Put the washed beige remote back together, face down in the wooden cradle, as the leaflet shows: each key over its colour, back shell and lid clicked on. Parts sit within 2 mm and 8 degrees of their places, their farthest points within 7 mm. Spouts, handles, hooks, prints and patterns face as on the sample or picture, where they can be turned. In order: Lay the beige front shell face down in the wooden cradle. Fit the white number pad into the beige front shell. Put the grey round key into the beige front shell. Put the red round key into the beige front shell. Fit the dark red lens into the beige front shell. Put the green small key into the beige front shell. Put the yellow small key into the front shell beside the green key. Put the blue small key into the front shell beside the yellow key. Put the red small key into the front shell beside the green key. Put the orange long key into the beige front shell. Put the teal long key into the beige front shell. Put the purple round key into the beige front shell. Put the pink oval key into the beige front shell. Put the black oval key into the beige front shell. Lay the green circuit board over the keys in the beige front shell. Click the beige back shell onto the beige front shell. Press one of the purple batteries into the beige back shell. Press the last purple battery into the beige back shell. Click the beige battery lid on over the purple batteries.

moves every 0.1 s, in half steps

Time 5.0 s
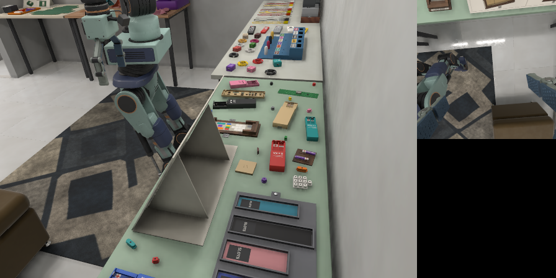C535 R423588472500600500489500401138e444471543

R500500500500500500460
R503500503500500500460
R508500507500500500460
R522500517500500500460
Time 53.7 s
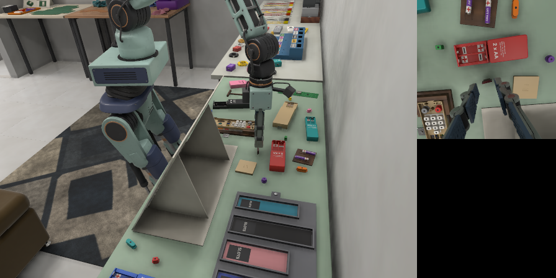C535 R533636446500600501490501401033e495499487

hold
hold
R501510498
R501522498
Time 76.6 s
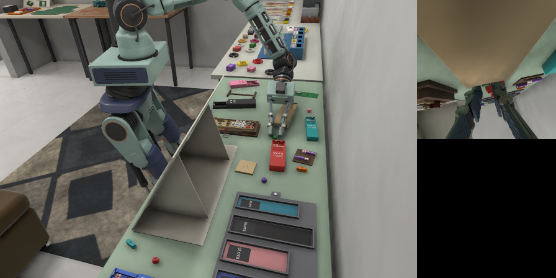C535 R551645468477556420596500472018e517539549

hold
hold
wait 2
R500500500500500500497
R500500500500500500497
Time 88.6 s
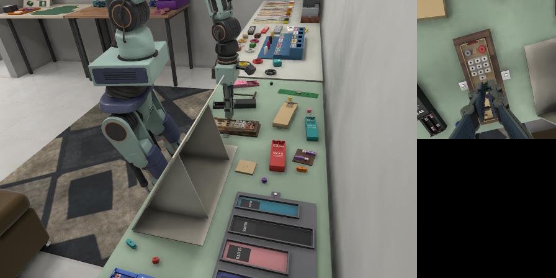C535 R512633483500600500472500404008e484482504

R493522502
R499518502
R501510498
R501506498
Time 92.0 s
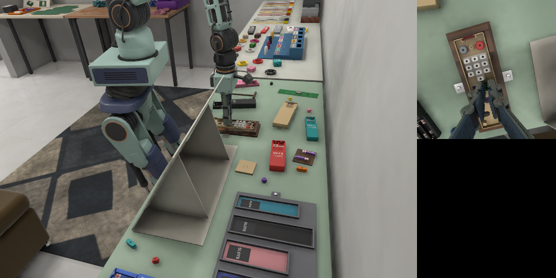C535 R511640484501600500472500404008e488486500

hold
hold
hold
hold
hold
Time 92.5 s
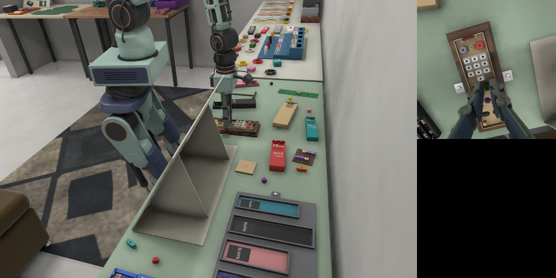C535 R511640484500600500472500404014e488486500

R500492500
R500482500
R502474501
R506468502e486480528
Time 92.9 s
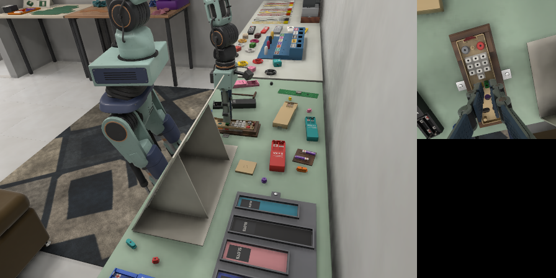C535 R511636484501600500472501404014e486484501

R518472513500506500500
R536478526500514500500
R560490544499526502500
R581498563500534503500
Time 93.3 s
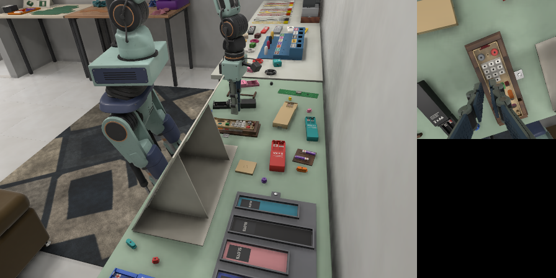C535 R521632491500600500459500409014e487482511

R596500573502538501500
R603500577500542500500
R601500575498544499500
R600500577501542498500
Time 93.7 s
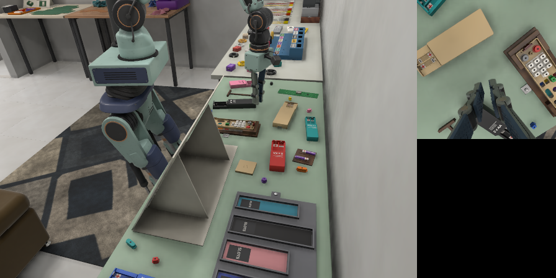C535 R543632507499600500432499426014e496489529

R601500575501542498500
R601500575501542498500
R604502578498544499500
R600504574498542499500
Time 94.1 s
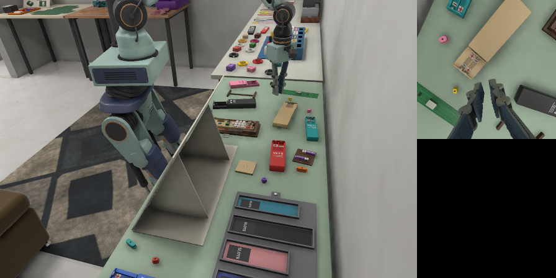C535 R563632522499600500414499448014e503501543

R585508564501536498500
R568512549501530498500
R546516532500520497500
R522518517
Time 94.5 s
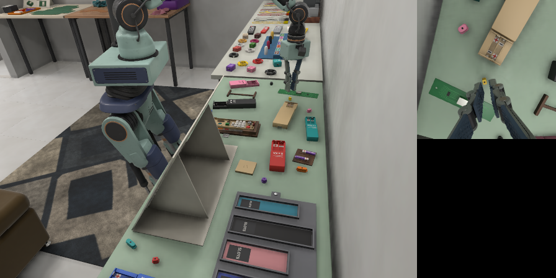C535 R578635534499600499405499469014e509513550

R507514504501502498500
R503510500501502498500
hold
hold
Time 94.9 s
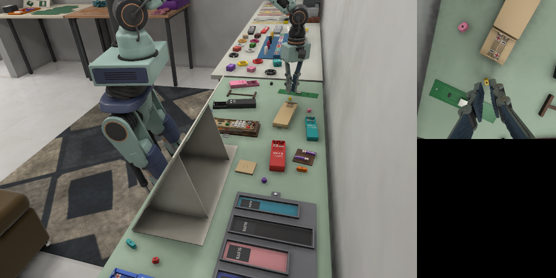C535 R579637534499600500405499470014e510515550

hold
hold
R500506500500500500506
R500510500
R501512498500502500500
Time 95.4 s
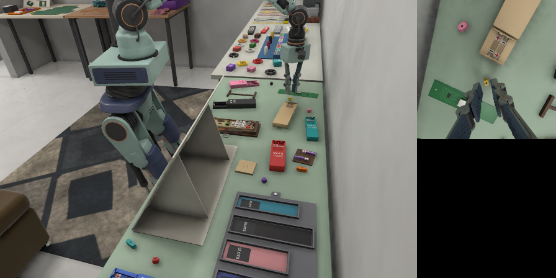C535 R579638534499600500405499470020e510516550

R501512498
R498514499500502500500
R498516499
R500516500
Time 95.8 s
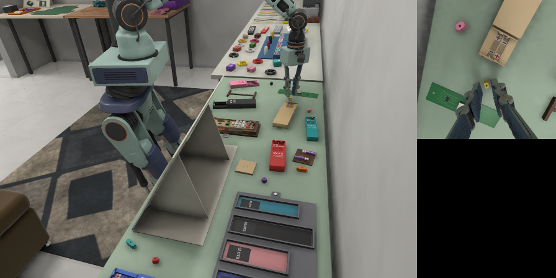C535 R579641534499600500404499471020e511518550

R500516500
R500514500
R500510500
hold
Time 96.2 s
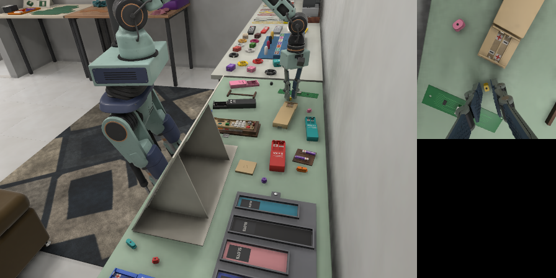C535 R579644534499600500404499471020e512519549

R500502500
hold
hold
R500500500500500500488
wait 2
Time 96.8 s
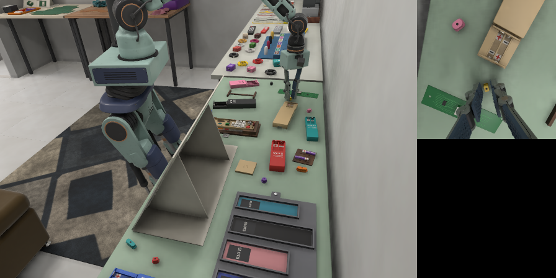C535 R579644534499600500404499471014e512520549

hold
R500500500500500500497
hold
hold
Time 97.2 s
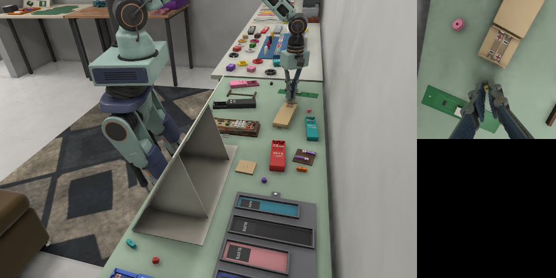C535 R579644534499600500404499471008e512520549

R500488500
R500474500
R500458500
R497448497
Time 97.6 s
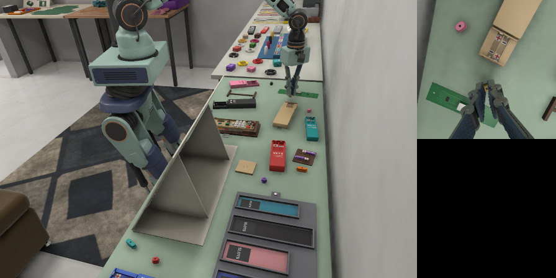C535 R579640534500600500404500471008e510516549

R487454491500496500500
R473464482500488500500
R451478465500478500500
R430492449500470500500
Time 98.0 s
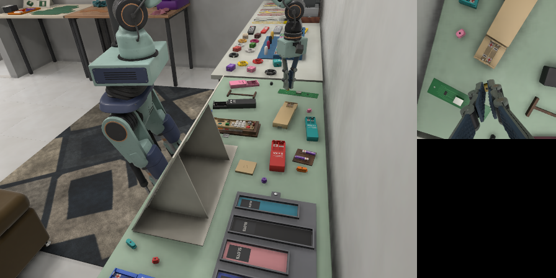C535 R573631529500600500407500463008e506506547

R414500438500464500500
R403500431500458500500e470444455
R400500429499456502500
R402500430500458503500
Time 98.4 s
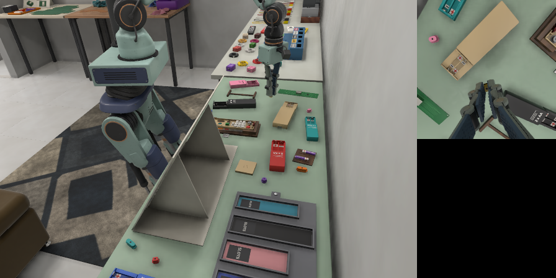C535 R552631515501600500422501437008e499494537

R402500430500458503500
R405500430499458502500
R402500430499458502500
R403500431500458503500
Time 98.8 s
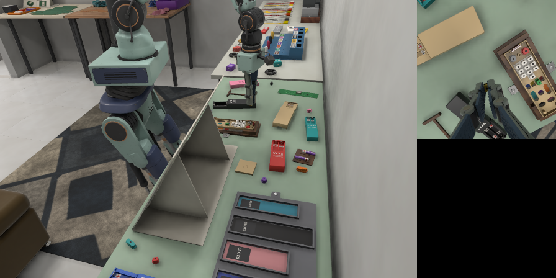C535 R534631502501600500443500418008e492485522

R411502435500460503500
R420506443499464502500
R445512460499476502500
R466516475499486502500
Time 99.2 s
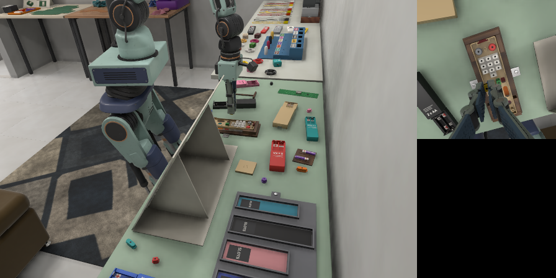C535 R514632488500600500469500405008e485481509

R482520487
R494522495500498500500
R500518500
R500512500
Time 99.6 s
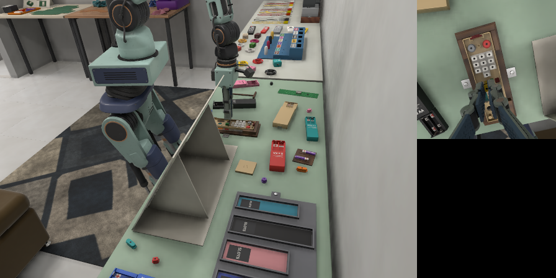C535 R512636486500600500472500404008e487484505

hold
hold
hold
R502504501
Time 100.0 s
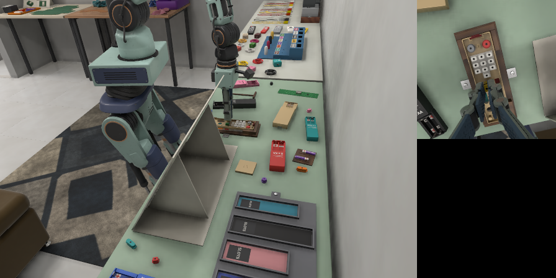C535 R512637486500600500472500404008e488484505

R502510501
R500510500499500502500
R500508500
R500506500
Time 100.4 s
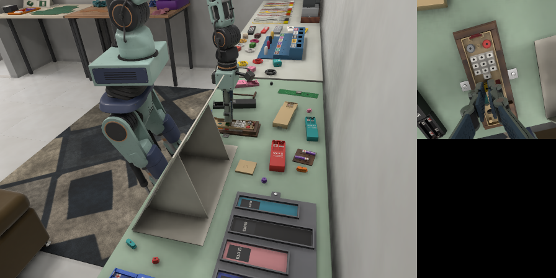C535 R512639486499600499472499404008e490486505

R500506500
R500504500
R500502500
R500502500
hold
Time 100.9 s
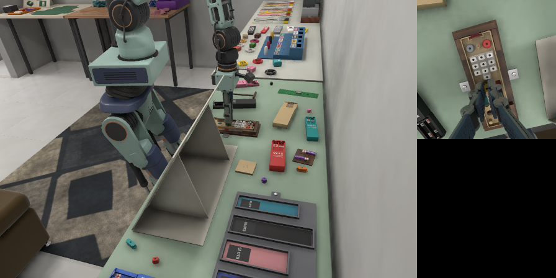C535 R512640486499600499472499404008e490486504

hold
R500500500500500500504
hold
hold
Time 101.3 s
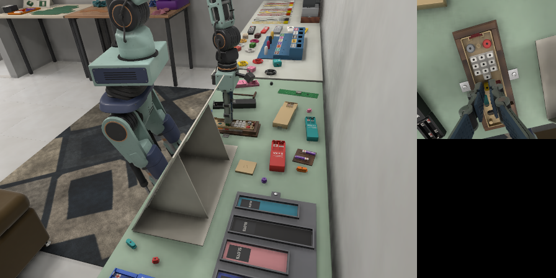C535 R512640487499600499472499404012e490486504

hold
R500492500
R500484500
R500474500
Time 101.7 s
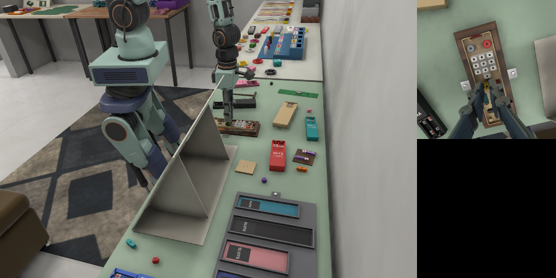C535 R512637486499600499472499404012e489485505

R500468503
R498468514
R495474530
R491486550
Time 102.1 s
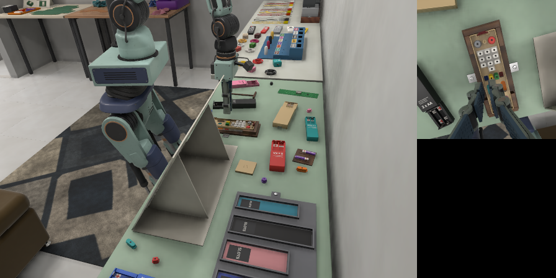C535 R511631491500600499472499404012e484480510

R487494566
R489500570
R490500563
R493500542
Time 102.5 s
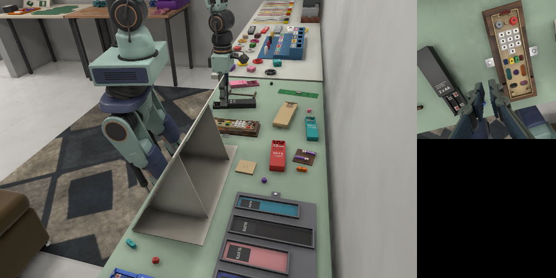C535 R509631505499600499472499404012e483478519

R496500520
R499500507
hold
hold
hold
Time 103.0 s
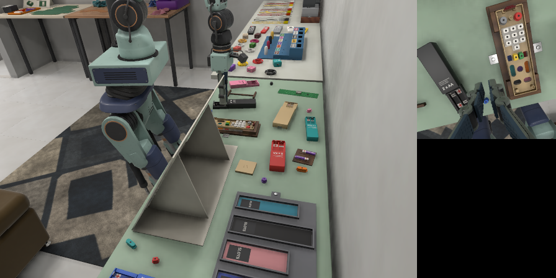C535 R508631507499600499472499404012e482478521

B499498500
B497492500
B494485500
B490477500
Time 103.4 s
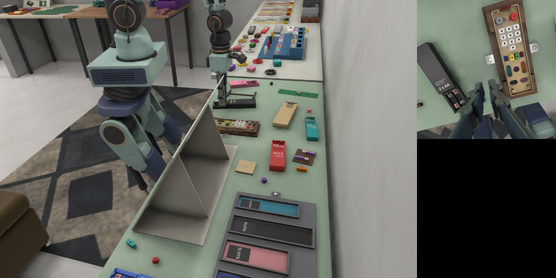C535 R507631504499600499472499404012e481478518

B488472500
B487469500
B487470500
B487471500
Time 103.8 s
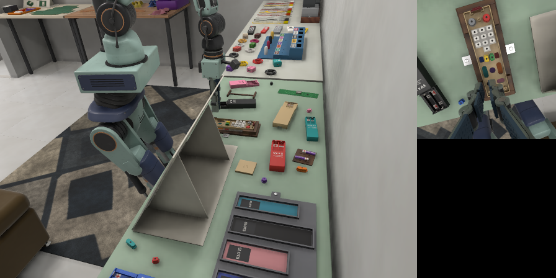C535 R500631491499600499472499404012e474478505

B489476500
B493483500
B496491500
hold
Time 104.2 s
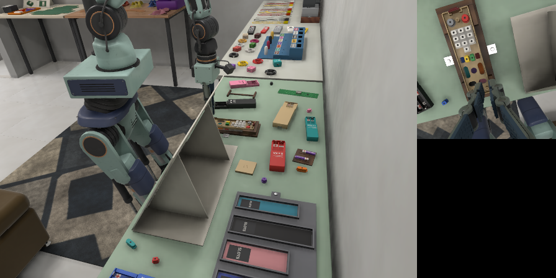C535 R496631484499600500472499404012e469478497

hold
hold
hold
hold
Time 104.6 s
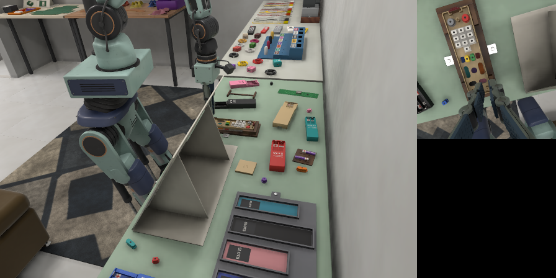C535 R496631484499600499472499404012e470478498

R500500503500504500508
R501500508500510500500
R500500521500526500500
R499500534500542500500
